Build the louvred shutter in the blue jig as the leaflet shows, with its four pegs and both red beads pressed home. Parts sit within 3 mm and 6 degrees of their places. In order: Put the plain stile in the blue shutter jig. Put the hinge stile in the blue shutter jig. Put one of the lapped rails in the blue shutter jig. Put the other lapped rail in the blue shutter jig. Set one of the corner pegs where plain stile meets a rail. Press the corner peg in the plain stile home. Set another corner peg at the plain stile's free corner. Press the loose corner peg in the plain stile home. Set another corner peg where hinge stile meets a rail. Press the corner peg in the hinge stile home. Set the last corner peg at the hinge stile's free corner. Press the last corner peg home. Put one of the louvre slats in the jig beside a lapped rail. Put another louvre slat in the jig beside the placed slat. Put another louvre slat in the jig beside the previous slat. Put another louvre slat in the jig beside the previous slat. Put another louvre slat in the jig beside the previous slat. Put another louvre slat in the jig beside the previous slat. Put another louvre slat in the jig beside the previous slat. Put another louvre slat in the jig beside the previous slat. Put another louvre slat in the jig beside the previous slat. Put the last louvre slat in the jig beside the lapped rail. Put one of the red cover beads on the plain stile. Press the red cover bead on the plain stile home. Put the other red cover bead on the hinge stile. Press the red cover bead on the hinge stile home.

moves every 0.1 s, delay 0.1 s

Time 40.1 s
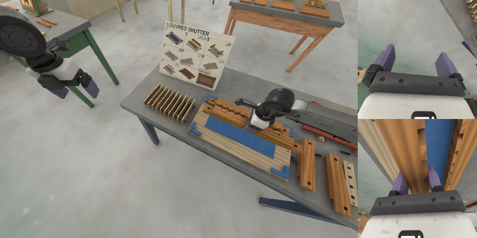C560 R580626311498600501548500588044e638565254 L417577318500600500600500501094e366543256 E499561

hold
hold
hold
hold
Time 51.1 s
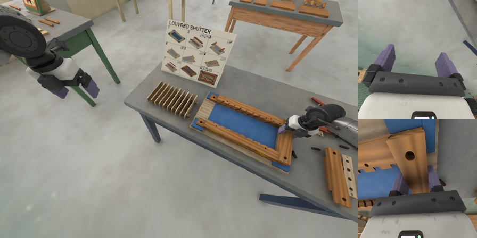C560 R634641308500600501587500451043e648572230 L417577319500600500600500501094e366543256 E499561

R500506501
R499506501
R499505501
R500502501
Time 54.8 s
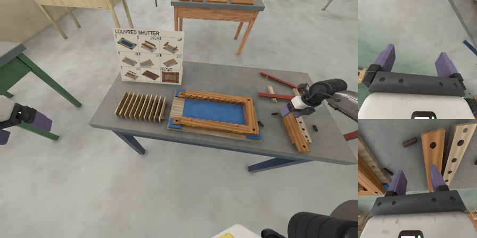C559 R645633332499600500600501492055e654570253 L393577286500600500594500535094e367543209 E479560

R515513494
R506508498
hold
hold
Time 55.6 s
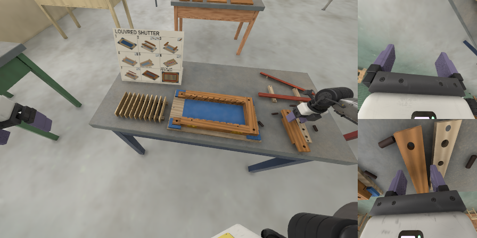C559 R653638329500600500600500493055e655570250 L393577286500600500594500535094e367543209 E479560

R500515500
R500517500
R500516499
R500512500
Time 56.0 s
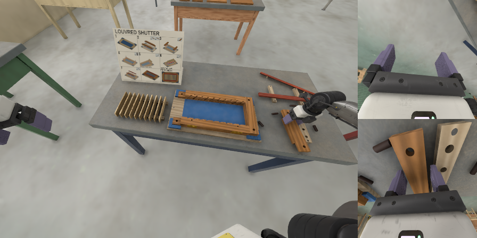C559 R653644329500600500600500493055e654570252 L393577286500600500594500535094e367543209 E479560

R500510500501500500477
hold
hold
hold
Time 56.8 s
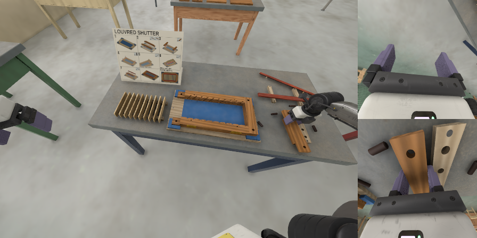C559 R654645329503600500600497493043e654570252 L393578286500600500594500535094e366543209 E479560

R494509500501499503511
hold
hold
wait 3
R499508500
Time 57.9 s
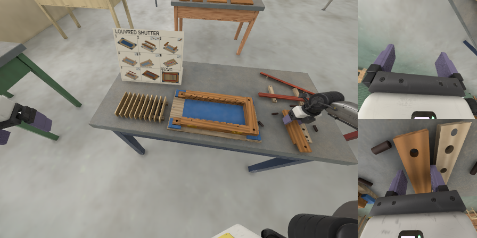C559 R653644329501600500600499493054e654570252 L393577286500600500594500535094e367543209 E479560

R500490500
hold
hold
hold
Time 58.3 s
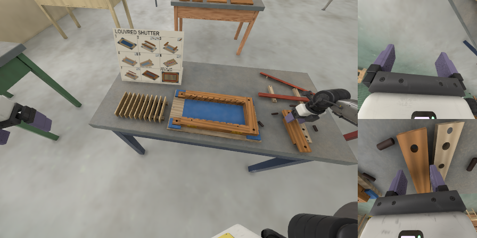C559 R653640329500600500600500493054e655569251 L393577286500600500594500535094e367543209 E479560

hold
R502506499
R504512499499501500500
R503516499
R501515500
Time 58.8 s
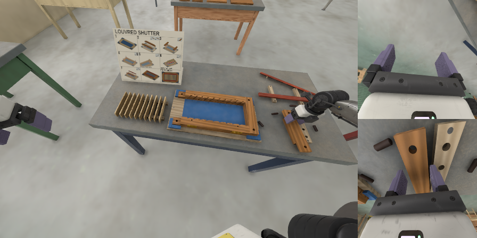C559 R654643329500600500600500493054e654569251 L393577286500600500594500535094e367543209 E479560

R500510500
R500510499500500500479
R500510499500499501500
hold
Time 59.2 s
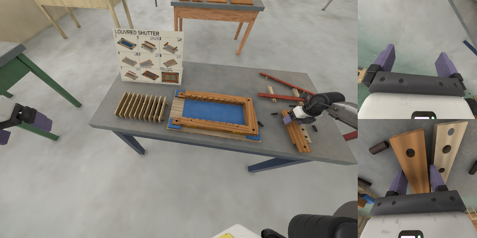C559 R654645329502600500600498492053e654570252 L393578286500600500594500535094e367543209 E479560

hold
hold
hold
hold
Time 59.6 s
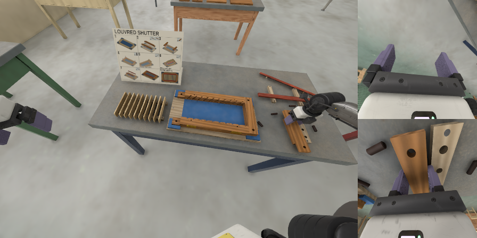C559 R655645329502600500600498492044e654570252 L393578286500600500594500535094e366543209 E479560

hold
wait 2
R495509499500498503511
hold
hold
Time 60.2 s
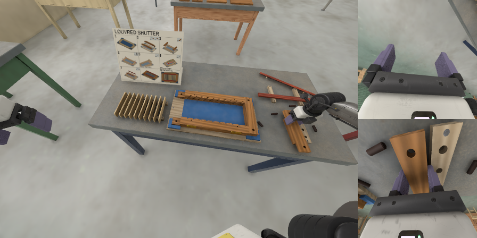C559 R655645329502600500600498491043e654570252 L393577286500600500594500535094e366543209 E479560

hold
hold
hold
R500506499e499503500
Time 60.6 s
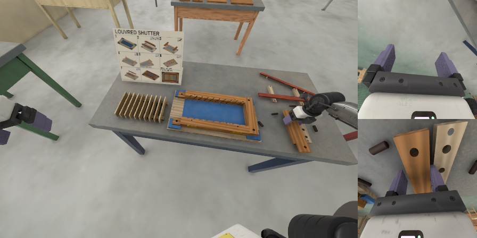C559 R654645329502600500600498492053e654569252 L393577286500600500594500535094e367543209 E479560

R500500499500499502500e500503498
R500493499e501502496
R500487500
R500487501
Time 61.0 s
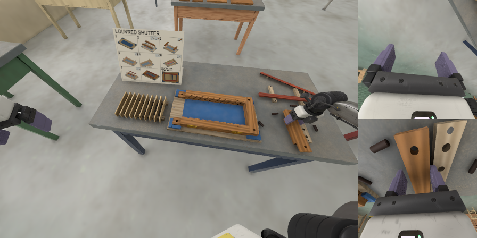C559 R654643328501600500600499492054e655570251 L393577286500600500594500535094e367543209 E479560

hold
hold
hold
R500500500
hold
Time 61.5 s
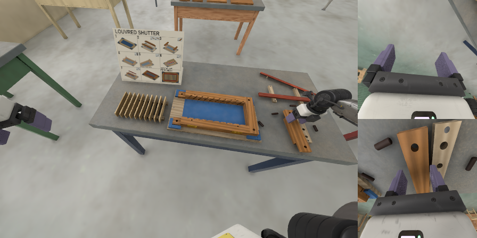C559 R654640329500600500600500493054e655570250 L393577286500600500594500535094e367543209 E479560

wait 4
R500501499
hold
hold
hold
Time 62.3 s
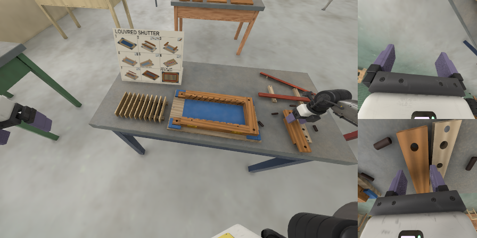C559 R654640328500600500600500493054e655570250 L393577286500600500594500535094e367543209 E479560

R502502500500501500508
R504505500500503500500
R503510500
R501513500
R500514500
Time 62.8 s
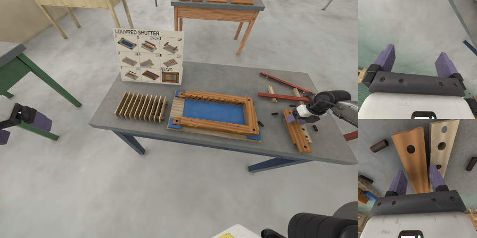C559 R655642328500600500599500490058e655570251 L393577286500600500594500535094e367543209 E479560

R501511499
R500511499500500500470
hold
R500510499
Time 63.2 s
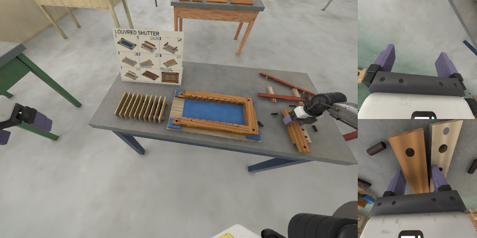C559 R655645328501600500599499490061e654570252 L393578286500600500594500535094e367543209 E479560

hold
hold
hold
hold
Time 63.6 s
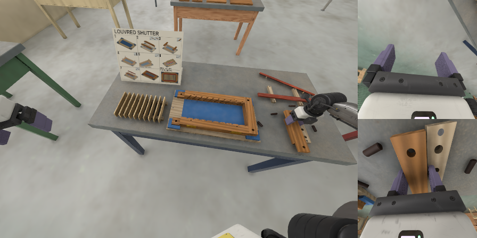C559 R656644328503600500599497490046e654570252 L393578286500600500594500535094e366543209 E479560

hold
hold
hold
R493510499500498503518
hold
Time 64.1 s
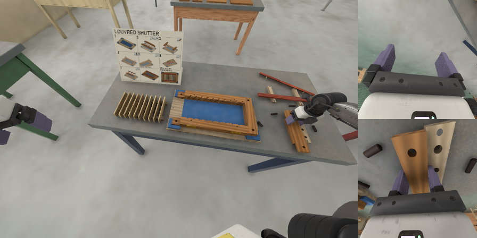C559 R656644328503600500599497488044e654570252 L393578286500600500594500535094e366543209 E479560

hold
R496510499
hold
hold
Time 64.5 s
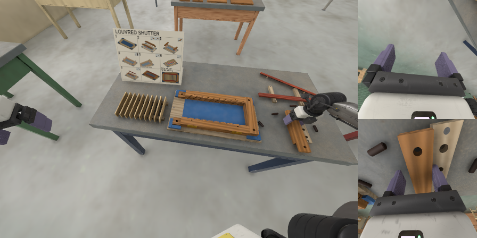C559 R655645328502600500599498489061e654570252 L393577286500600500594500535094e367543209 E479560

R501507499
R501501499
R501494499
R502488499
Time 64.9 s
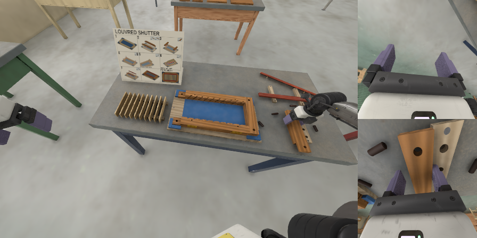C559 R655644328501600500599499489062e654570252 L393577286500600500594500535094e367543209 E479560

R501487500
hold
R499499500
hold
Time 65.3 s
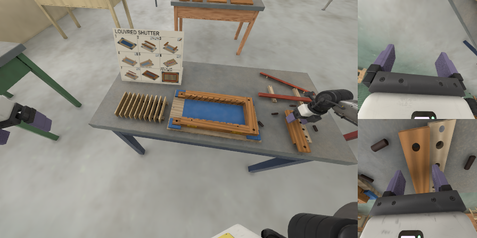C559 R655640328500600500599500490062e655570250 L393577286500600500594500535094e367543209 E479560

hold
hold
R502502500500503500500
R504504500500505500500
R504509500500504500500
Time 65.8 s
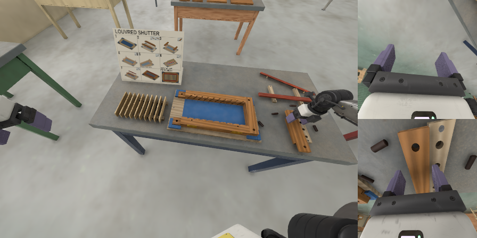C559 R656641328500600500599500487062e655570250 L393577286500600500594500535094e367543209 E479560

R502514500500502500500
R500515500
R500511500
R500510499500500500470
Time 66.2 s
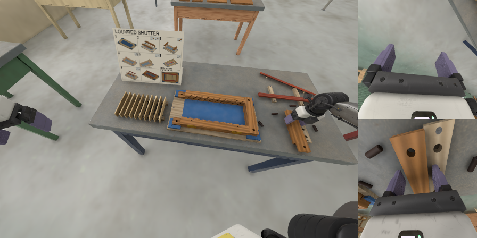C559 R656644328500600500599500484062e654570252 L393577286500600500594500535094e367543209 E479560

hold
R500510499
hold
R495510500
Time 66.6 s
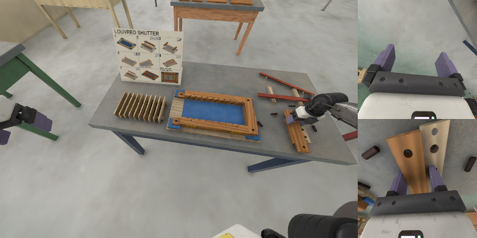C559 R657645328502600500599498484051e654570252 L393578286500600500594500535094e366543209 E479560

hold
hold
hold
hold
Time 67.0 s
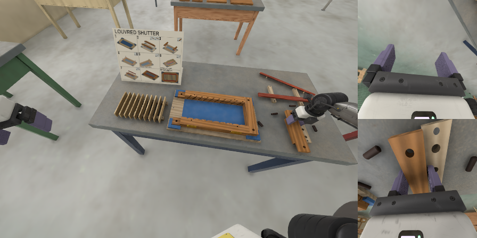C559 R657644328502600500599498484045e654570252 L393578286500600500594500535094e366543209 E479560

hold
hold
hold
hold
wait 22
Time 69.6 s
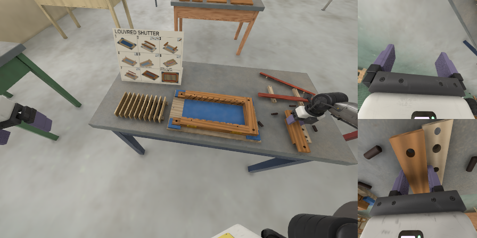C559 R657644328502600500599498484043e654570252 L393577286500600500594500535094e366543209 E479560

hold
R498510500500500502519
hold
hold
R499510499
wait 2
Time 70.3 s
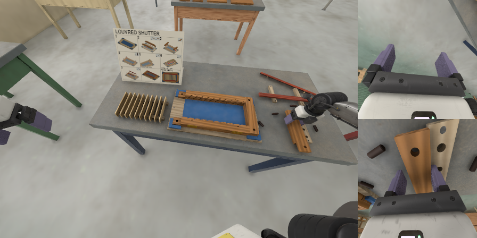C559 R655644329501600500599499484060e655570252 L393577286500600500594500535094e367543209 E479560

R506507499
R506501499
R506494499
R504488499
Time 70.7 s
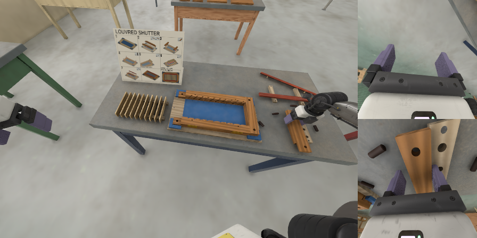C559 R656644328501600500599499484062e655570252 L393577286500600500594500535094e367543209 E479560

R500488500e502502494 Le500499500
R499494500
hold
hold
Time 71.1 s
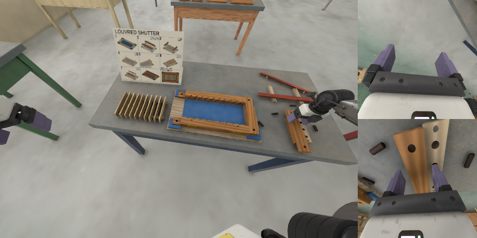C559 R656640328500600500599500484062e655570250 L393577286500600500594500535094e367543209 E479560

hold
hold
R500504500
R501508500
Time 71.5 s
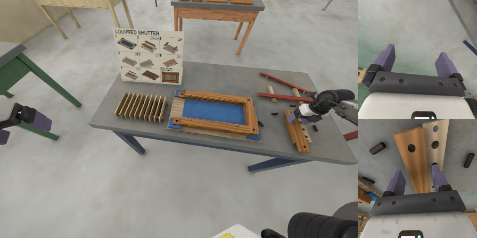C559 R657640328500600500599500484062e655570250 L393577286500600500594500535094e367543209 E479560

R501510500
R501509500501501500500
hold
R501502500500500500500
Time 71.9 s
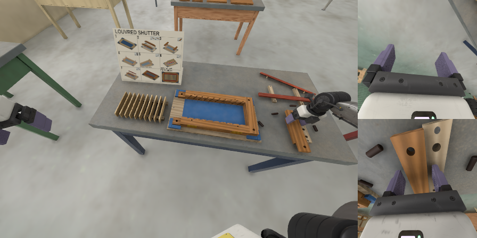C559 R657644328500600500599500484062e655570251 L393577286500600500594500535094e367543209 E479560

hold
R500500500500500500470
hold
hold
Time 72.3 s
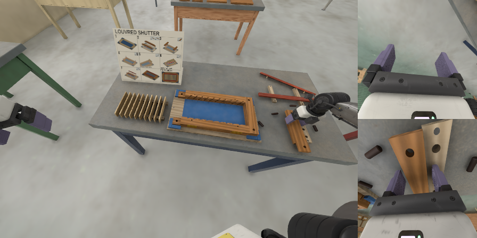C559 R657644328500600500599500484062e654570251 L393577286500600500594500535094e367543209 E479560

hold
hold
hold
hold
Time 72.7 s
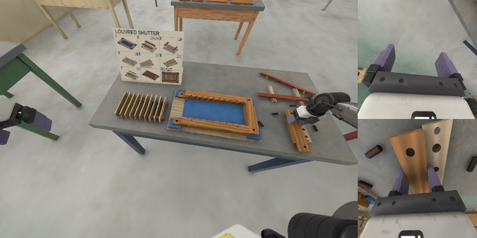C559 R657644328500600500599500484043e655570251 L393577286500600500594500535094e367543209 E479560

hold
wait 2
R501493500
R500485500
R495475501
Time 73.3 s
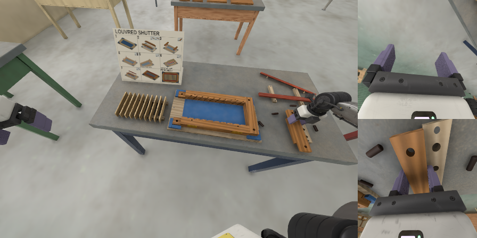C559 R657642328500600500599500484043e655570251 L393577286500600500594500535094e367543209 E479560

R487470503
R473472507
R459479510
R449487512
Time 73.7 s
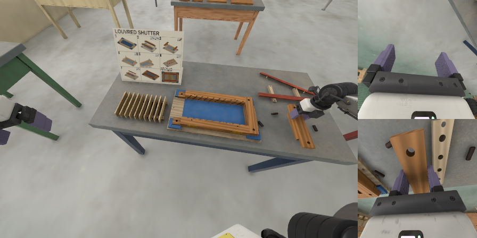C559 R649631330500600501599500483043e655570249 L393577286500600500594500535094e367543209 E479560

R445493513
R444497514500500500500
R444499514
R443499514501499500500
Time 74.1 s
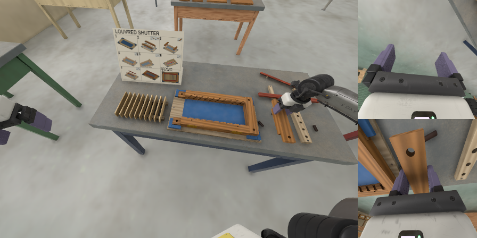C559 R626629336501600501599500483043e653569257 L393577286500600500594500535094e367543209 E479560

R443499513
R444499513
R444499514e481499536
R444499514501500501500e478498537
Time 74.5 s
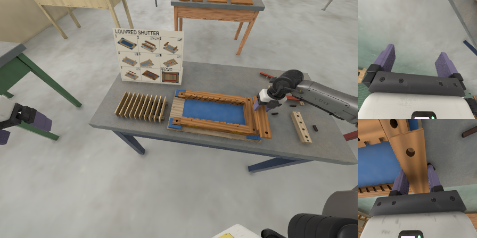C559 R602629341501600502599500484043e647570271 L393577286500600500594500535094e367543209 E479560

R444499514e476498537
R444499513e472499537
R444498513500500500500
R443498514501500500500
